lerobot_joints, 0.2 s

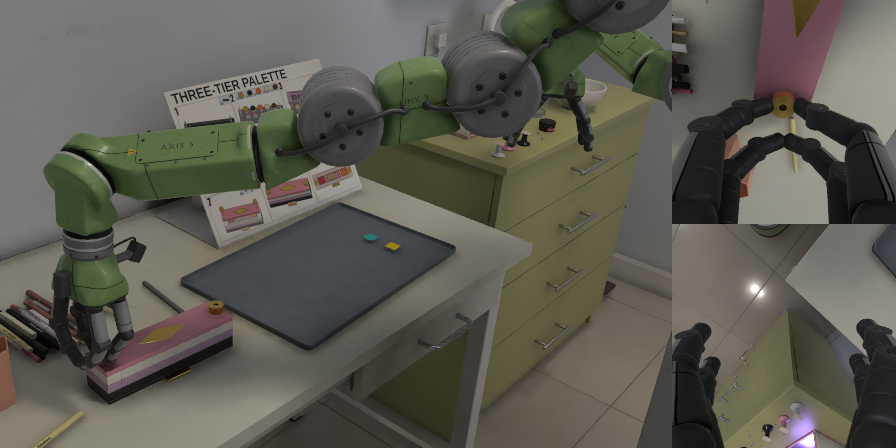R joints 10 -38 96 49 128 137 65, 436 -258 204, 0 0 -100, 60 80 0, 126, tips 18 -74 147, 18 74 147, -18 74 147, -18 -74 147. L joints 53 41 21 18 25 -93 -6, 418 670 73, -2 6 -100, -95 -31 0, 15, tips 18 15 147, 18 -16 146, -18 -5 143, -18 6 142. Torso joints 753. Base. Camera -418 964 695, 69 -57 -44, -61 -79 6
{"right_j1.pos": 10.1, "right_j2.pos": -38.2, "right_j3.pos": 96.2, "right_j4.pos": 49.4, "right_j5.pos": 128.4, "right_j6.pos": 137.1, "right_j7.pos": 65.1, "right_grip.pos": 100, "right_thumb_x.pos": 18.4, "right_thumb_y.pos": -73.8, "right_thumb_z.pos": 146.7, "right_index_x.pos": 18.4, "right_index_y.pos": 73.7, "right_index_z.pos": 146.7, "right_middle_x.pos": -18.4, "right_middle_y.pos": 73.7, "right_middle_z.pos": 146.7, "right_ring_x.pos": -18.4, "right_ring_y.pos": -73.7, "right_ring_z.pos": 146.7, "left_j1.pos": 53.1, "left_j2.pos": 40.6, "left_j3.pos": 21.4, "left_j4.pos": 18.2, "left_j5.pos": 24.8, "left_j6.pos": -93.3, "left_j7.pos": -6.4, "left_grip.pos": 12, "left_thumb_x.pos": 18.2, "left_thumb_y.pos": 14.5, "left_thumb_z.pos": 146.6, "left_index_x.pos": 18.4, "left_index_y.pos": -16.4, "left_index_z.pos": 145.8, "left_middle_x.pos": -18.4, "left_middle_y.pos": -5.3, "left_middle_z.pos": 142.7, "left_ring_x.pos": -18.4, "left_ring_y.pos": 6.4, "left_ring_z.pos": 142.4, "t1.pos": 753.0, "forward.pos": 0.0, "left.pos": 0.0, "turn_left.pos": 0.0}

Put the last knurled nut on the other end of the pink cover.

{"right_j1.pos": 10.2, "right_j2.pos": -38.2, "right_j3.pos": 96.1, "right_j4.pos": 49.4, "right_j5.pos": 128.5, "right_j6.pos": 137.0, "right_j7.pos": 65.1, "right_grip.pos": 100, "right_thumb_x.pos": 18.4, "right_thumb_y.pos": -73.8, "right_thumb_z.pos": 146.7, "right_index_x.pos": 18.4, "right_index_y.pos": 73.6, "right_index_z.pos": 146.7, "right_middle_x.pos": -18.4, "right_middle_y.pos": 73.6, "right_middle_z.pos": 146.7, "right_ring_x.pos": -18.4, "right_ring_y.pos": -73.6, "right_ring_z.pos": 146.7, "left_j1.pos": 53.0, "left_j2.pos": 40.2, "left_j3.pos": 20.1, "left_j4.pos": 21.0, "left_j5.pos": 25.7, "left_j6.pos": -93.1, "left_j7.pos": -30.3, "left_grip.pos": 0, "left_thumb_x.pos": 18.2, "left_thumb_y.pos": 2.9, "left_thumb_z.pos": 142.1, "left_index_x.pos": 18.4, "left_index_y.pos": 0.0, "left_index_z.pos": 139.9, "left_middle_x.pos": -18.4, "left_middle_y.pos": 0.2, "left_middle_z.pos": 140.7, "left_ring_x.pos": -18.4, "left_ring_y.pos": 0.9, "left_ring_z.pos": 140.4, "t1.pos": 753.2, "forward.pos": -0.1, "left.pos": 0.0, "turn_left.pos": 0.0}
